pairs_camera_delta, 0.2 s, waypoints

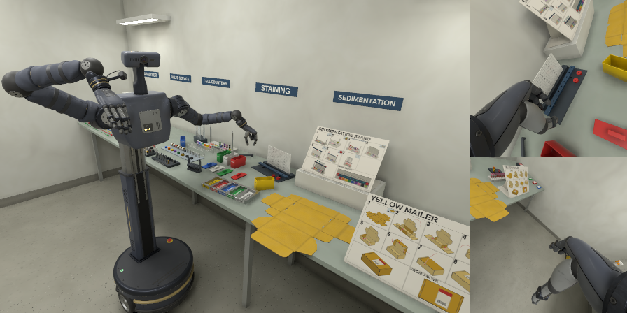R -416 -107 933, -2 93 36, 78 24 -58, 96, tips 15 -12 123, 21 106 124, 4 106 125, -13 107 122, -28 104 102. L 109 -88 1804, -2 93 36, -100 -1 -4, 15, tips 15 -26 125, 15 -68 125, 6 -44 74, -10 -40 66, -21 -39 60. Base. Camera 777, 2 -93 -36

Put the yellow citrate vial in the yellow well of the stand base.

R: position x=+0 y=+0 z=+0 rotation rx=-0.1 ry=+0.0 rz=+0.0 | L: position x=+0 y=+0 z=+0 grip=-1 thumb thumb_x=+0 thumb_y=+0 thumb_z=+0 index index_x=+0 index_y=+1 index_z=+0 middle middle_x=+0 middle_y=+0 middle_z=+0 ring ring_x=+0 ring_y=+0 ring_z=+0 little little_x=+0 little_y=+0 little_z=+0 | base forward=+0 left=+0 turn_left=-5.2
